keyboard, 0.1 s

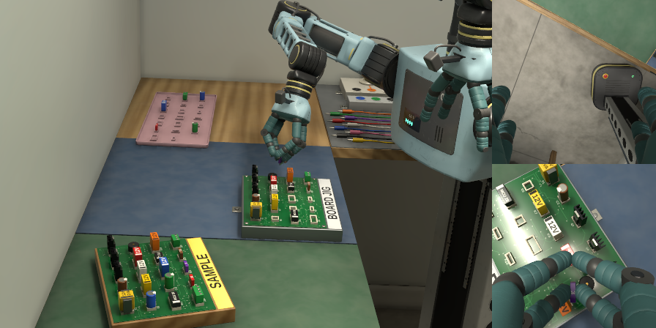R 102 647 1525, -25 87 -42, -86 -1 51, 0, tips 19 -9 130, 19 5 129, -19 8 132, -19 -10 132. L 355 401 1083, 0 100 0, -44 0 90, 112, tips 19 66 131, 19 -66 131, -19 -66 131, -19 66 131. Base. Camera 755, 2 40 91, 100 -5 0

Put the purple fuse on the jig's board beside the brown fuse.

R> d12 s14 q4 thumb 0 2 -1 index 0 -2 -2 middle 0 -3 -2 ring 0 3 -2
